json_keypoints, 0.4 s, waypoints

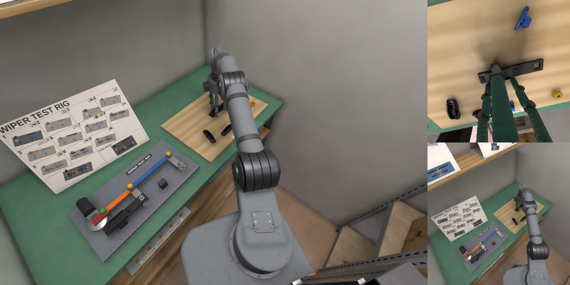R 718 -142 27, 0 0 -100, 86 -50 0, 63. Camera 10 143 732, 57 -21 -79, -35 -94 0
{"arm": {"points": [718.1, -142.1, 147.3, 682.2, -121.6, 27.4, 753.5, -163.3, 27.3]}}

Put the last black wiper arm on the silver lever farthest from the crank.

{"arm": {"points": [717.4, -142.4, 144.3, 682.4, -122.1, 24.0, 753.7, -163.7, 24.6]}}
